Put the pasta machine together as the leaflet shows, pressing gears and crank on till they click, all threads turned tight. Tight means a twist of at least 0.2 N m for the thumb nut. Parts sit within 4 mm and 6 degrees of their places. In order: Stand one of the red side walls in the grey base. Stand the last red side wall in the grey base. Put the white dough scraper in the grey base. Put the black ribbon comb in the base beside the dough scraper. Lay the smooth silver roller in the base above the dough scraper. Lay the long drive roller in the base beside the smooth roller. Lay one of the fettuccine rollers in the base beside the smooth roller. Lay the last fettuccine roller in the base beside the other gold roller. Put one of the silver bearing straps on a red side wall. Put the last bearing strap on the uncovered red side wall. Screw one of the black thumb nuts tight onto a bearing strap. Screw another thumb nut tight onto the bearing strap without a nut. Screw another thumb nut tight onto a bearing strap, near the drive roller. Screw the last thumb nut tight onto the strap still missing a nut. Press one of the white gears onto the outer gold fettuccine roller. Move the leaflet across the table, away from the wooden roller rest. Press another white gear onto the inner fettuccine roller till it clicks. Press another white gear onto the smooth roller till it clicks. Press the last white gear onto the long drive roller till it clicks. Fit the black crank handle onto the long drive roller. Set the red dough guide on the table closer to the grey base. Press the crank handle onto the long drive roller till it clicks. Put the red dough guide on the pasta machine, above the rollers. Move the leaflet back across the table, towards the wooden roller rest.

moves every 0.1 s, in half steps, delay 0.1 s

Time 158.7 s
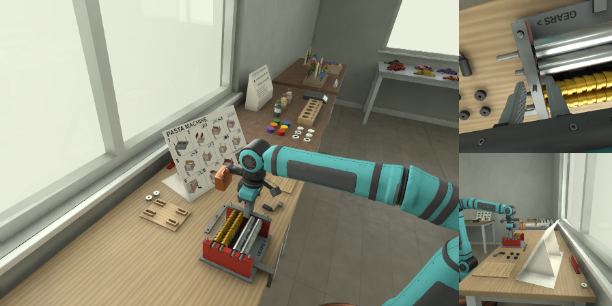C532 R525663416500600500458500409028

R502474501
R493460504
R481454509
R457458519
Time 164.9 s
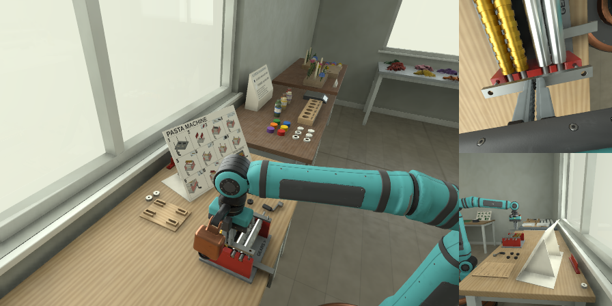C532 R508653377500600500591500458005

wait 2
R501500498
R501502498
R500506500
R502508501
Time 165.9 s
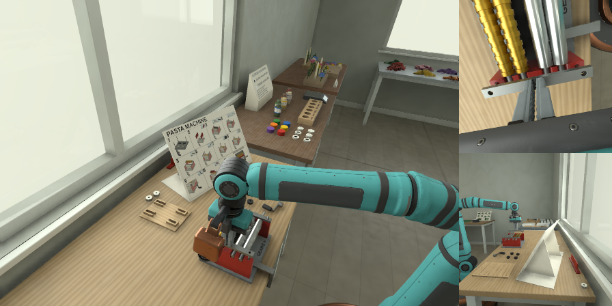C532 R507656377500600500591500458005

R502510501
R502510501
R501506502
R503504503
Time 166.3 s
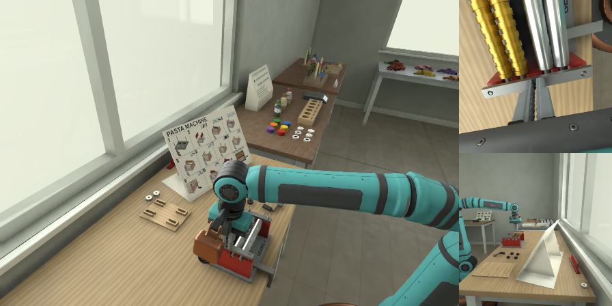C532 R507658377500600500591500458005

R501500502
R500500500
R499500498
R501500496
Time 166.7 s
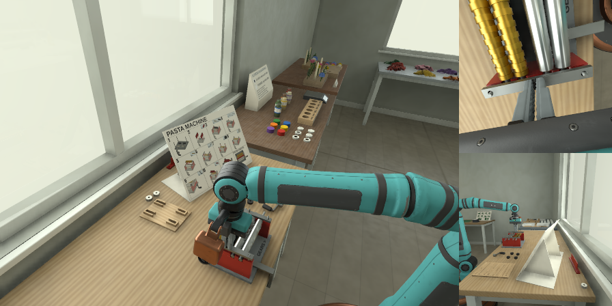C532 R507659377500600500591500458005

R503500497
R506500500
R506498502
R503498503
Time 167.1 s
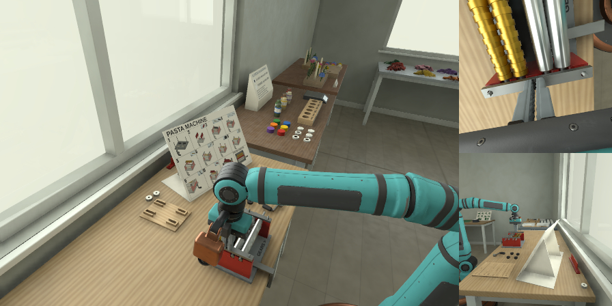C532 R508659377500600500591500458005

R499502502
R500506500
R500508500
R502506499
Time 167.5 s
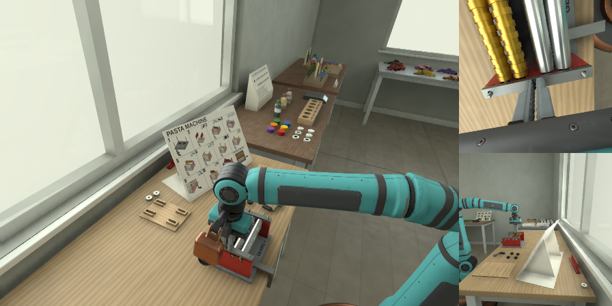C532 R507660377500600500591500458005

hold
hold
R502496501
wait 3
R502498499500500500513
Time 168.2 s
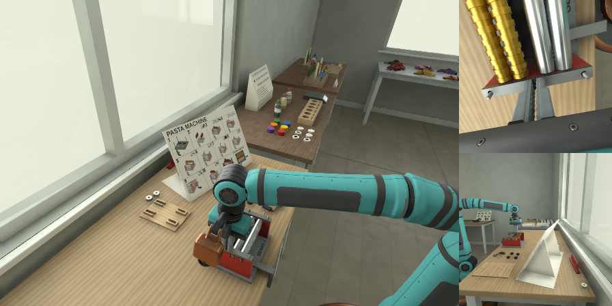C532 R507661377500600500591500458005

hold
hold
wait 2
R502488501
R502474501
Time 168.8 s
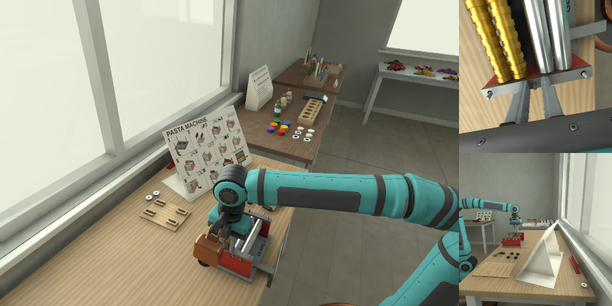C532 R507661377500600500591500458018

R507462512500496500500
R512458530500492500505
R522462562500484500500
R531470590500478500504
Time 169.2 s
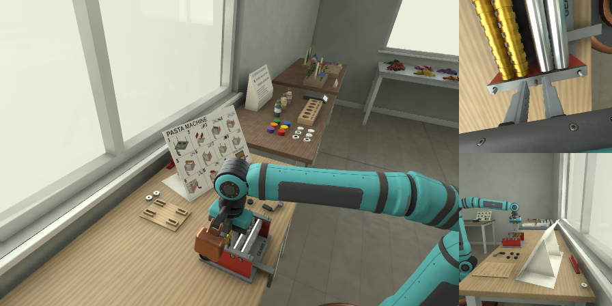C532 R508656379500600500591500460023

R537480610502474501500
R541486620502472501503
R542492622502472501500
R542496622501472498504
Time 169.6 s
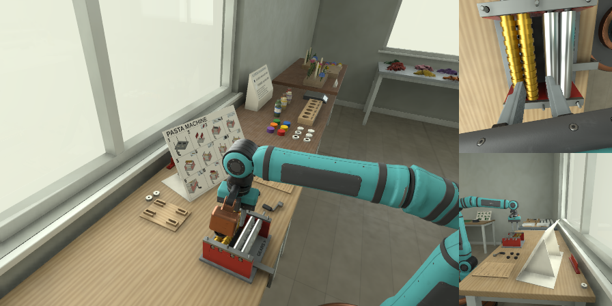C532 R513651396499600500596501473030

R543498620501472498500
R541498620502470499504
R540504622502470501500
R540510622502470499503
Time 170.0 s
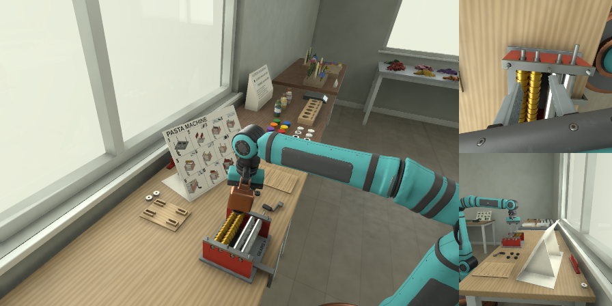C532 R520651418500600499600500491038

R541524620502472499500
R540536613502474499500
R536560600502476501500
R530578585502480501500
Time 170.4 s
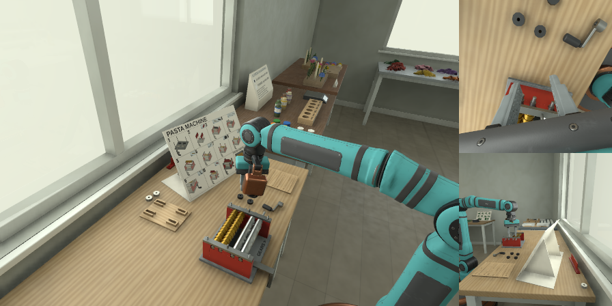C532 R527655439500600500600500508041

R520588560502486499500
R512586537501490498503
R506570516
R503554505
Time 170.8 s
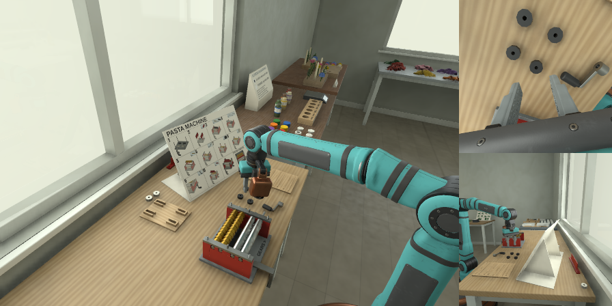C532 R531669452500600500598500518043

R502530501502500501500
hold
R501500498
hold
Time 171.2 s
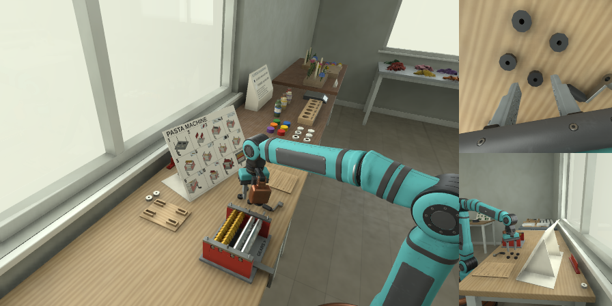C532 R531677453500600500598500519044

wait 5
R501498496
hold
hold
hold
R501512498500500500496
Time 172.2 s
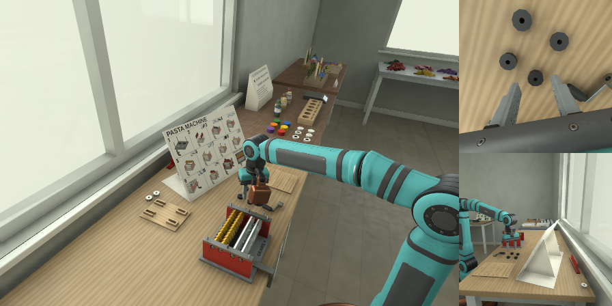C532 R531677452500600500598500519044

R501526498500500500493
R501538496
R501534496
R501522496
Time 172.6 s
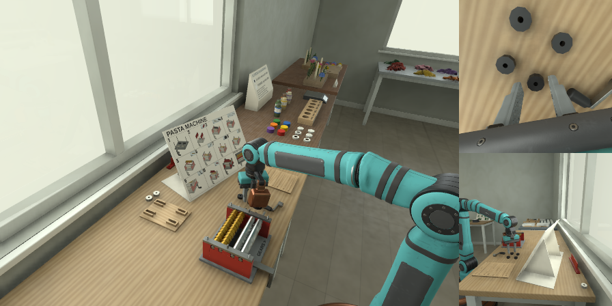C532 R531682452500600500598500519037

hold
hold
R501498498500500500463
hold
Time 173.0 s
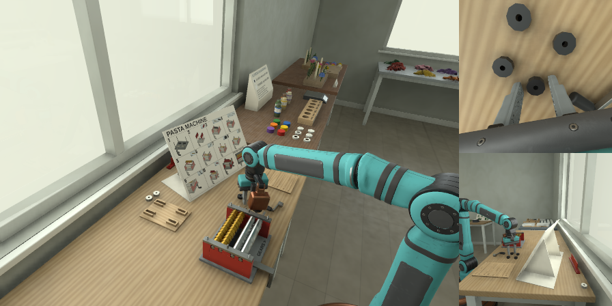C532 R531684452500600500598500519036

hold
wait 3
R501484498
R498466493
R487440480500494500500
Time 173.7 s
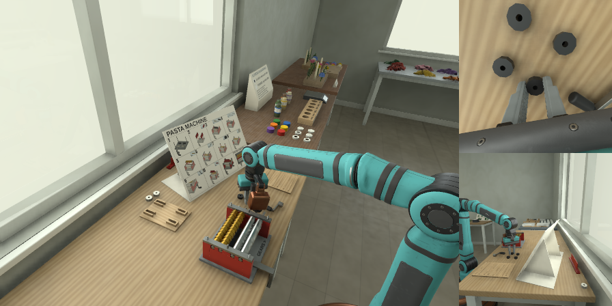C532 R531683452500600500598500519023

R476422462500486500500
R460412443500476500500
R452410428500470500500
R444414420500468500500
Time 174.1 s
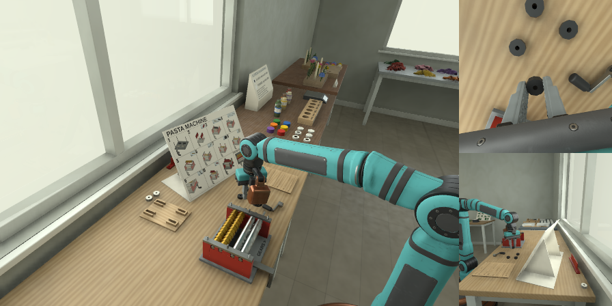C532 R527672447500600500597500526023

R443418417500466500500
R442424419499468502500
R447434423499468502500
R456456435499474502500
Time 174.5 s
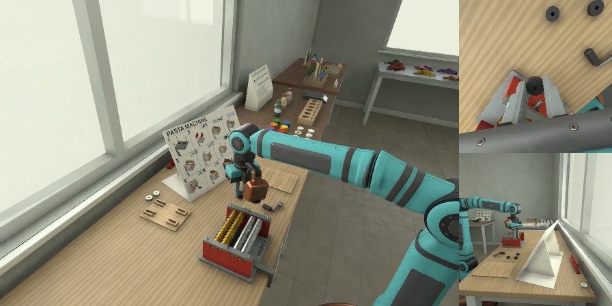C532 R517657433500600501589499545023

R467482449500480500500
R480508469498488499500
R492524485
R499520496
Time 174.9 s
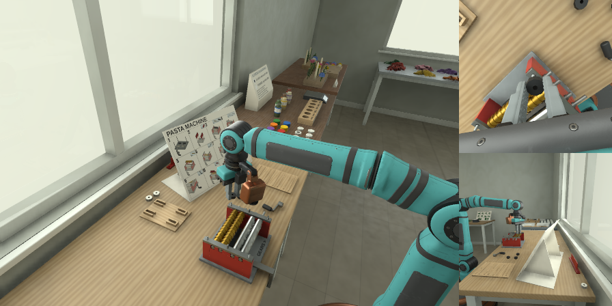C532 R510652423500600501582500557023

R502510499
hold
hold
hold
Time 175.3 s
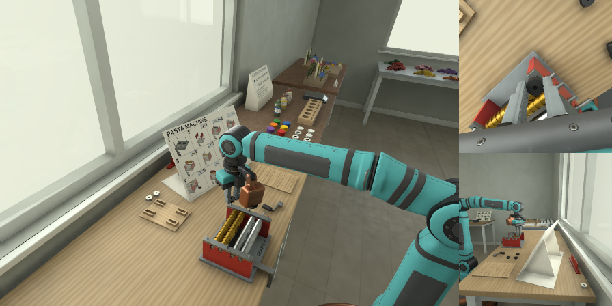C532 R510655423500600500582500557023

hold
R501502498502500501500
R501504498
R501508498
R502510499
R502510499
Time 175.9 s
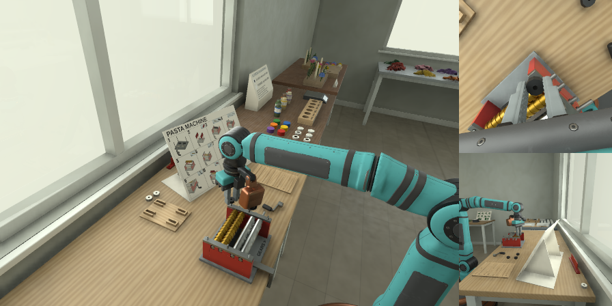C532 R510657423500600501582500557023

R502512499
R501496498
hold
hold
